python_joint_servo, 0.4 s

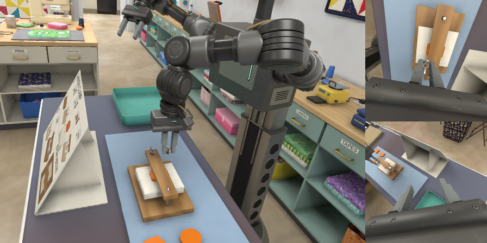R joints 126 59 -83 127 -72 9 -46, 501 -253 379, 58 40 -71, 57 -82 0, 61. L joints 116 25 -119 94 -70 22 52, 562 225 156, 0 0 -100, 96 -27 0, 15. Torso joints 772. Base. Camera 929 819 628, -50 -73 -47, -85 52 10
right.servo_j([2.197, 1.027, -1.456, 2.224, -1.251, 0.159, -0.801])
right.gripper.move(0.061)
left.servo_j([2.018, 0.429, -2.082, 1.641, -1.230, 0.382, 0.904])
left.gripper.move(0.015)
torso.move(0.772)
base.move(0.000, 0.000, 0.000)

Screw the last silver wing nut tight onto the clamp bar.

right.servo_j([2.196, 1.029, -1.456, 2.226, -1.250, 0.157, -0.801])
left.servo_j([1.967, 0.494, -2.118, 1.478, -1.257, 0.376, 1.609])
left.gripper.move(0.000)
torso.move(0.773)
